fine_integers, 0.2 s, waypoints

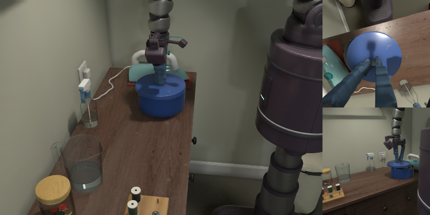R 517 -110 137, -1 -3 -100, 7 100 -3, 18. Camera 369 1045 778, 10 -83 -55, -99 -12 0
51725,-11007,13739,-1055,-31307,426,1755

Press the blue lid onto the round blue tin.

51595,-14058,13239,-1094,-31375,260,0
